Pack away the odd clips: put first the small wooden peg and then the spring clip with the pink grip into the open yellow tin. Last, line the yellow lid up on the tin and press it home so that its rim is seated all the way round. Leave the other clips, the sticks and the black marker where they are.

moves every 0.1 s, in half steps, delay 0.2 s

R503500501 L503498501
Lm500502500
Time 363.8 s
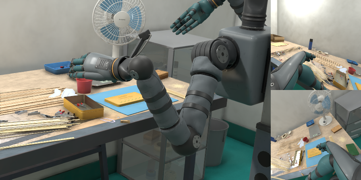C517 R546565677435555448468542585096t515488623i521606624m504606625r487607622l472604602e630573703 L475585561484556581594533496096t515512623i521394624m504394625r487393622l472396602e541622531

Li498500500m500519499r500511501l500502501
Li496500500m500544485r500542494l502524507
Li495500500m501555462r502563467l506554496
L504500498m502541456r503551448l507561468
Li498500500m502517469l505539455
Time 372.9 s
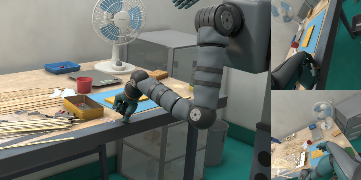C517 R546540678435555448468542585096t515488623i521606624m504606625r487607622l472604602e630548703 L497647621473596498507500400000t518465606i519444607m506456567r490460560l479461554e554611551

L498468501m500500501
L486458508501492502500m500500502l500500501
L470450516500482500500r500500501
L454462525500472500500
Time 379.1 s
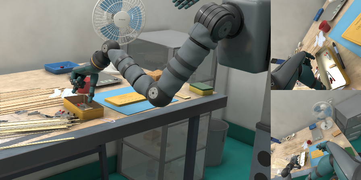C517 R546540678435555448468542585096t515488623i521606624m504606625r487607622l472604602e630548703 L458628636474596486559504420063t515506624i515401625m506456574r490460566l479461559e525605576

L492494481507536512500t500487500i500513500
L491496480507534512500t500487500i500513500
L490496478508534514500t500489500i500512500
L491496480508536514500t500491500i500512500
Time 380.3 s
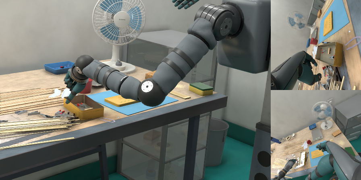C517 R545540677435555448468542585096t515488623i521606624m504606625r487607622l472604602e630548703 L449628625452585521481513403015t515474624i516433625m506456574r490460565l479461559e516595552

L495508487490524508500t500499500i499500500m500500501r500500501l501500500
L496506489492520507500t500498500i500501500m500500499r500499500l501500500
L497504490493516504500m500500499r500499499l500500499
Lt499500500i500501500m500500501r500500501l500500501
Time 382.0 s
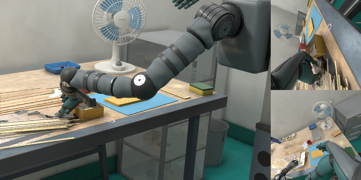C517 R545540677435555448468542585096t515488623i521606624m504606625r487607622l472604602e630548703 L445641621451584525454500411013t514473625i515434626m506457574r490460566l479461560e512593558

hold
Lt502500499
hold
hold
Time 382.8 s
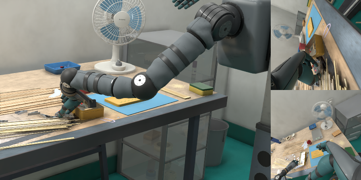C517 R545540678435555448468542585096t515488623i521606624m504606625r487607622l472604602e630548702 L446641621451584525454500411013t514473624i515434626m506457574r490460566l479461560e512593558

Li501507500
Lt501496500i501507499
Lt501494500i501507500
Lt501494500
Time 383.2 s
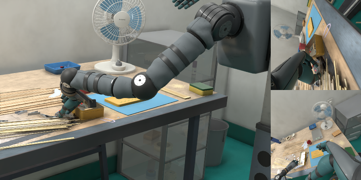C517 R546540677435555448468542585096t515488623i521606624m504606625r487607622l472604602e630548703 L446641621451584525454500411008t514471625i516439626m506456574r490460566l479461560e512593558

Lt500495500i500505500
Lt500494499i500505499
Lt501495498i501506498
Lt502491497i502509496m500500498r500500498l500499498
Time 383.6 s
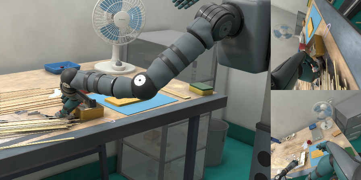C517 R546540677435555448468542585096t515488623i521606624m504606625r487607622l472604602e630548703 L446641621451584525454500411001t514467625i516445626m506456574r490460566l479461560e512593558

Lt502487496i502513495m500500497r500500497l501500497
Lm500500497l501500497
Li502511496m500500497r500500497l501500497
Lt502491497i502509497m500500497r500500497
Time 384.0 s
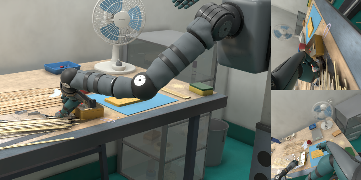C517 R545540678435555448468542585096t515488623i521606624m504606625r487607622l472604602e630548703 L446641621451584525454500411000t514466624i517446625m506456572r490460564l479461558e512593558

Lt501494498i501505498m500500497r500500497l500500498
Lm500500497r500500497l500499498
Lm500500497r499499498
Ll500499499
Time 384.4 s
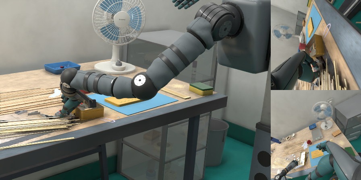C517 R545540677435555448468542585096t515488623i521606624m504606625r487607622l472604602e630548703 L446641621451584525454500411000t515466624i517446626m506456569r490460561l479461555e512593558

L503486501500498500500m500499500r500499500
L503458501
L508438510502494499500
L518442529506482499500
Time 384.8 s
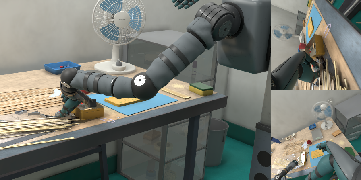C517 R545540677435555448468542585096t515488623i521606624m504606625r487607622l472604602e630548703 L446640621451584525455500411000t514466624i516446626m506456566r490459559l479459553e512593557

L526458547508472498500
L531474556510468497500
L531488556508468498500
L528498551500468500500
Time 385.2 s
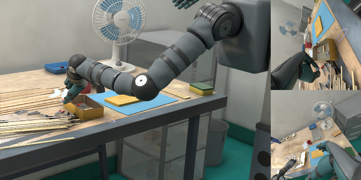C517 R545539677435555448468542585096t515488623i521606624m504606625r487607622l472604602e630548703 L448629627449584521466504406000t514466624i516446626m506455567r490459559l479459553e513593554

L524504544496472500500
L518504538494474501500
L516506530493478499500
L513504525493482499500
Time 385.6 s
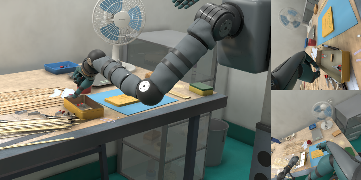C517 R546540678435555448468542585096t515488623i521606624m504606625r487607622l472604602e630548703 L454628638446584510489505401000t514465624i516446626m506455567r490459559l479459553e517598560

L511504517496488500500
hold
hold
hold
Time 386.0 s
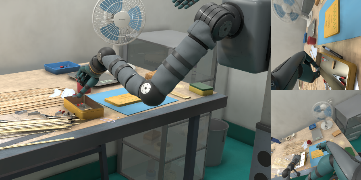C517 R546540678435555448468542585096t515488623i521606624m504606625r487607622l472604602e630548703 L457629643446584499503500400000t514465624i516446626m506455567r490459559l479459553e519601568

L502518499
L502534499
L502538499
L502532499
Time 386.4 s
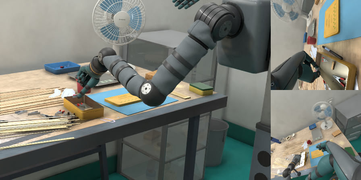C517 R546539678435555448468542585096t515488623i521606624m504606625r487607622l472604602e630548703 L457631643446584498503500400000t514465624i516446626m506455567r490459559l479459553e519601568

L502528499
L502522499
L502516499
L502512499
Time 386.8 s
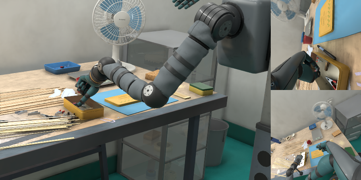C517 R546540678435555448468542585096t515488623i521606624m504606625r487607622l472604602e630548703 L457638644446584498503500400000t514465624i516446626m506455567r490459559l479459553e521602568

L502506499
hold
hold
hold
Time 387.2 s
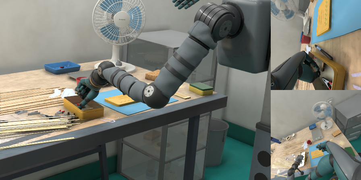C517 R546540678435555448468542585096t515488623i521606624m504606625r487607622l472604602e630548703 L457642644446584498503500400000t514465624i516446626m506455567r490459559l479459553e522603568

hold
Lt501496499i500504499
Lt500499500i500501500
Lt500501500i500499500
Lt500501500i500499500
Lt500502500i500498500
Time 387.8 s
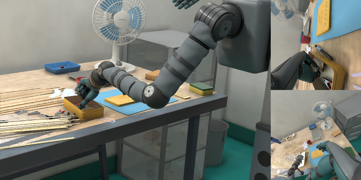C517 R546540678435555448468542585096t515488623i521606624m504606625r487607622l472604602e630548703 L457642644446584498503500400001t514466624i516445626m506455567r490459559l479459553e522603568

Lt500502500i500497500
Lt500506500i499491500m500500501r500500501l500500501
Lt501504500i499490499m500500502r500500503l500502503
Lt501501500m500500502r500500504
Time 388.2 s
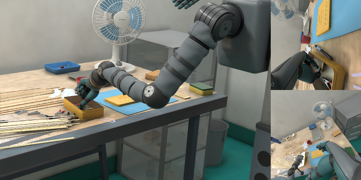C517 R546540678435555448468542585096t515488623i521606624m504606625r487607622l472604602e630548703 L457642644446584498503500400005t514469624i516443626m506455567r490459559l479459553e522603568

Li499498500m500500502l501502503
L502492499m500500502l500500502
L502462499m500500502r499500502l500500502
L505434502503498501500m500500502
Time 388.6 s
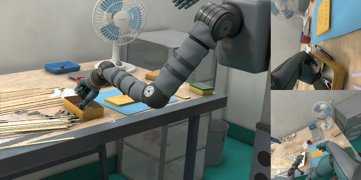C517 R546540678435555448468542585096t515488623i521606624m504606625r487607622l472604602e630548703 L457642644446584498503500400011t515471624i515434625m506455569r490459563l479462557e522603568

L518436513513494495500i500501500m500500502r500500502l500500502e504504507
L531452524526492490500m500500502r500501501
L539470529533490489500r500501501
L541482530533490489500m500500502
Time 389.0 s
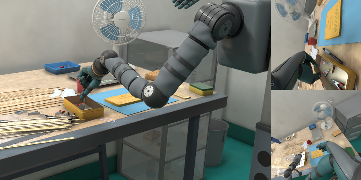C517 R546540678435555448468542585096t515488623i521606624m504606625r487607622l472604602e630548703 L459630646448585503506507400010t515471624i515435626m507456572r490459565l478461559e521602568

L542488532533490489500
L541488533535490490500m500501501
L541488533535490490500
L542488532533490489500
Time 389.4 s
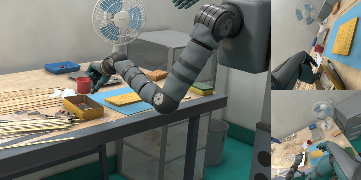C517 R546540678435555448468542585096t515488623i521606624m504606625r487607622l472604602e630548703 L469626654455586521515531406010t515471624i515436626m507456574r490460566l478461560e529607569

L542490532533490489500
L543494533529488486500e544512517
L542500536510484481500e529506532
L542508539493484474500e516502550
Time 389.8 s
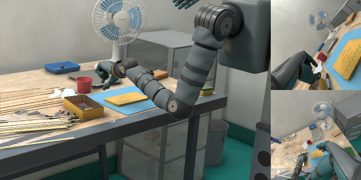C517 R546540678435555448468542585096t515488623i521606624m504606625r487607622l472604602e630548703 L478624662460583540526552419010t515471624i515436626m507456574r490460566l478461560e541612572

L536512537484484475500e502496558
L532514533479484475500e489490554
L531514531478484473500e478486551
L531514531479484475500e473482551
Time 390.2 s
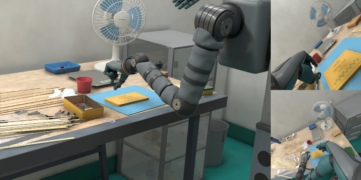C517 R546540678435555448468542585096t515488623i521606624m504606625r487607622l472604602e630548703 L487626670471591530545541420010t515471624i515436626m507456574r490460566l478461560e545612581

L530514529478484476500e473480551
L529512528480486477500e476476552
L525510525484488479500e477476545
L520510521486490483500e477478538
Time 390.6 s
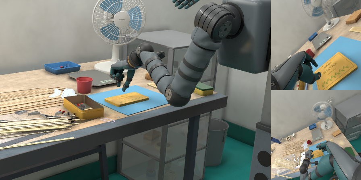C517 R546540678435555448468542585096t515488623i521606624m504606625r487607622l472604602e630548703 L494630676487598512560517422010t515471624i515436626m507456574r490460566l478461560e540609592

L518508515488492486500e482480530
L513506511492494490500e488484525
L507502505497496495500e493490513
hold
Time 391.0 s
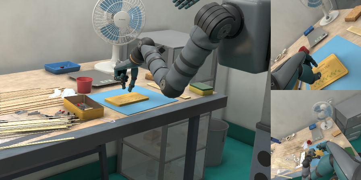C517 R546540678435555448468542585096t515488623i521606624m504606625r487607622l472604602e630548703 L499632680498600501567502426010t515471624i515436626m507456574r490460566l478461560e536604600

hold
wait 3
L500500496
hold
L500498496
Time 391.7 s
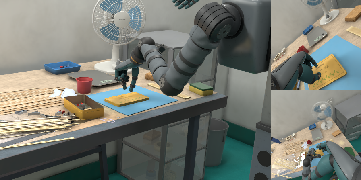C517 R546540678435555448468542585096t515488623i521606624m504606625r487607622l472604602e630548703 L499632681500600500568500427010t515471624i515436626m507456574r490460566l478461560e535603601

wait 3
Lt500505501i500493501m499500505
Lt499518502i501480502m498494525
Lt500532501i503470501m497469545
Lt500535498i506467498m498450544
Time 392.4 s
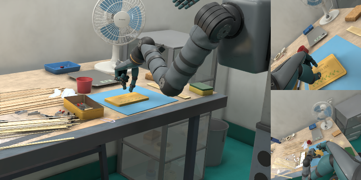C517 R546540678435555448468542585096t515488623i521606624m504606625r487607622l472604602e630548703 L499632681500600500568500427011t515471625i515434626m506457575r490460566l478461560e535603601

Lt501525496i506478496m500450524
Li506489498m503465506
Lm503482499
Li502499500
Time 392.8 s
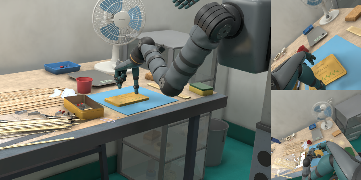C517 R546540678435555448468542585096t515488623i521606624m504606625r487607622l472604602e630548703 L499632681500600500568500427088t515508624i520398625m504411626r490460566l478461560e535603601

hold
hold
hold
hold
hold
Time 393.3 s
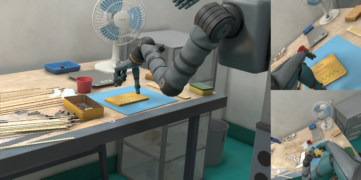C517 R546540678435555448468542585096t515488623i521606624m504606625r487607622l472604602e630548703 L499632681500600500568500427096t515512623i524394624m507393625r490460566l478461560e535603601

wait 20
L499518498e492498498
L499536498e484498491
L499538498500500500500e480496488
L499530498e479496491
L501522497e483496493
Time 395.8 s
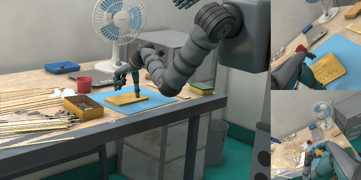C517 R546540678435555448468542585096t515488623i521606624m504606625r487607622l472604602e630548703 L499637681500600500568500427096t515512623i524394624m507393625r490460566l478461560e534603600

L501516497e489496497
hold
hold
hold
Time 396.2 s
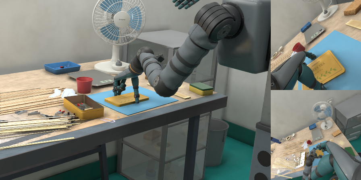C517 R546539678435555448468542585096t515488623i521606624m504606625r487607622l472604602e630548703 L499642681500600500568500427096t515512623i524394624m507393625r490460566l478461560e530603597

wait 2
Lt500492501i500506501m500504500
Lt500490501i500508501m500506500
L501500497t500491501i500507500m500506500
Li500503500m500506500
Lt500499501i500500501m500506501
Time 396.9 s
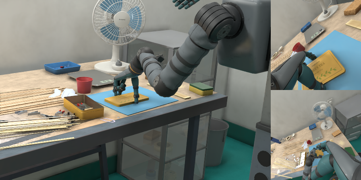C517 R546540678435555448468542585096t515488623i521606624m504606625r487607622l472604602e630548703 L499642681500600500568500427093t515506624i524400625m507397625r490460566l478461560e530603597

Lt500495501i500504501m500501501
Lt500478502i499512502m500508501r500500499l501499499
Lt501461499i499520501m500516500r500500497l501500497
Lt503450494i498526500m499523498l501500497
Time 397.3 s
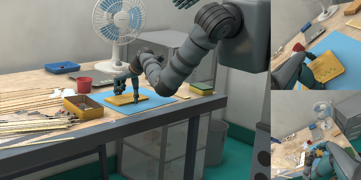C517 R546540678435555448468542585096t515488623i521606624m504606625r487607622l472604602e630548703 L499642681500600500568500427089t515505624i524401625m507400625r490460566l478461560e530603597

Lm499523498r500500497l501500497
Lr500500497l501499497
Li499526501
Lr500500497l500500498
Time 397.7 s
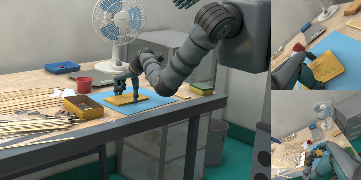C517 R546540678435555448468542585096t515488623i521606624m504606625r487607622l472604602e630548703 L499642681500600500568500427086t515502624i524402625m506401625r490460562l479461556e530603597

L500494496r500499497l500500498
L497466495503496501500e478490498
L492438490505492502500e460482490
L483444477511484503500t503467488i499525495m500520496r500499498l500499499e465488478
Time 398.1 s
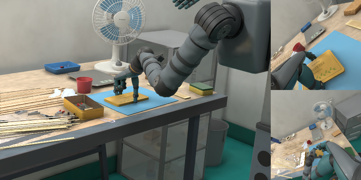C517 R546540678435555448468542585096t515488623i521606624m504606625r487607622l472604602e630548703 L499641681500600500568500427081t515500625i524403625m506403625r490460559l479460553e530603597

L477462470517474507500t502476488i498526492m500525494l500499499e487502468
L475476466520470507500t497515506i501501500m501498502r500501508l500501507
L484486479512482505500t496520510i502496503m500495504
L493496492t497517509i502497503m500497505
